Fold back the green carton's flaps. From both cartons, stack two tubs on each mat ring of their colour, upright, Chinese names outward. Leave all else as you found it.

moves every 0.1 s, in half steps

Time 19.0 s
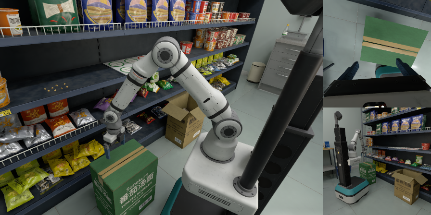C532 R450678424500600500545500589110e505544417

R500500500500500500460
R505502506499500498460
R515504517496502495460
R534508540489504491460
R556516566479506485460
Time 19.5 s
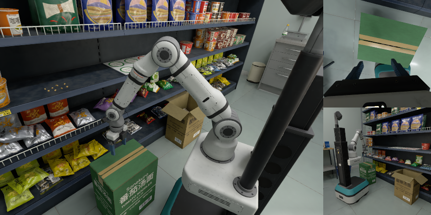C532 R455679429504600495547503588077e505545420

R574524585468508484460
R582530589458510483460
R581536587450512492460
R571544584444516504460
R560550585440518519460
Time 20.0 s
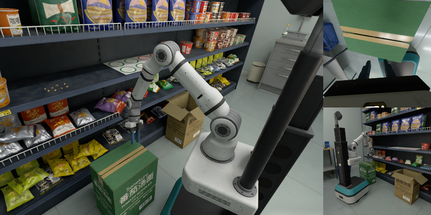C532 R475689452507588453556535575032e508554450

R549554588442522532464
R539560591450526544500
R534566594461528551500
R534572594472532553500
R534574591480534554500
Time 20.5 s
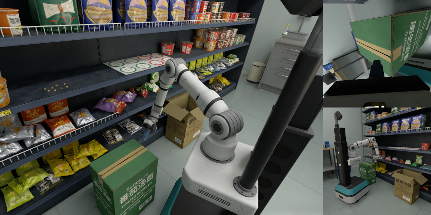C532 R485706476461558428545580540000e523582487

R529572573490532547500
R518568549495526538500
R499556516500518524500
R482546489
R476532478
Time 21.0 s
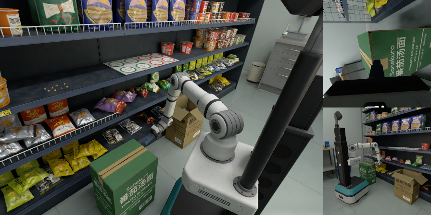C532 R486720483437543435530591530000e534606499

R483518483
R493508490
hold
R499500498
hold
hold
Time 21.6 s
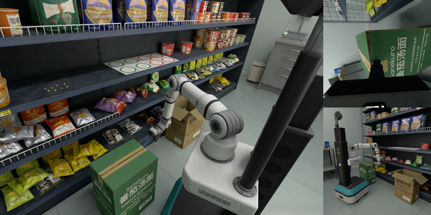C532 R484722481437543435530590531000e531608498

R496500498
R490500493
R486498488
R486494488
R490490493
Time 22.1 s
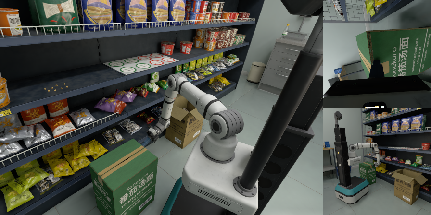C532 R482722479437543435530590531000e529607497

R490486493
R492482493
R494480495
R495472496
R494464499
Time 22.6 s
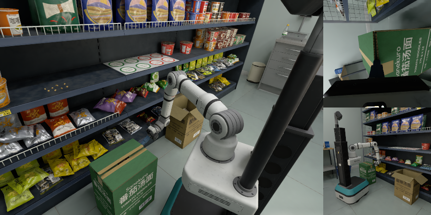C532 R481717479437543435530590531000e529602496

R491458501
R486452505
R481450509
R477450512
R475454516
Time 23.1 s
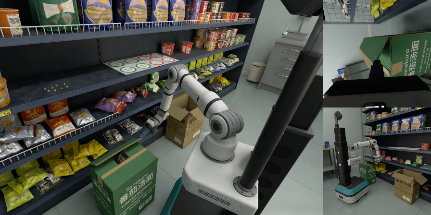C532 R477705482437543435530590531000e529592494

R474460519
R487476517
R507496510
R525518497
R531538485
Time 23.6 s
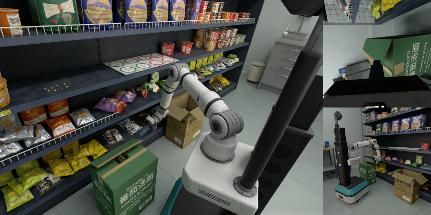C532 R478703485437543435530590531000e530590494

R528552477498500501500
R519554479
R511548485
R507536490
R505522494
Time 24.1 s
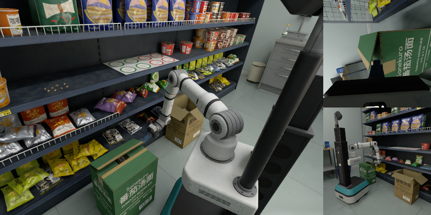C532 R482715480437542435530591530000e530601496

R502510496
hold
hold
hold
R495498496
R490496493
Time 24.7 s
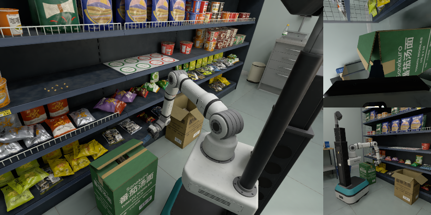C532 R482716480437542435530591530000e530602496

R482492489
R476484490
R473468500
R472454513
R470444527
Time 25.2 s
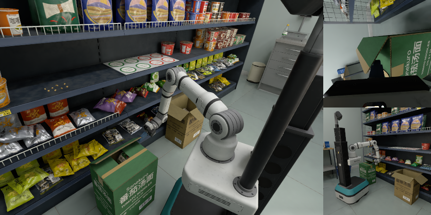C532 R475708480437543435530591530000e527596493

R463442534
R450446544
R438458550
R429476552
R426494551
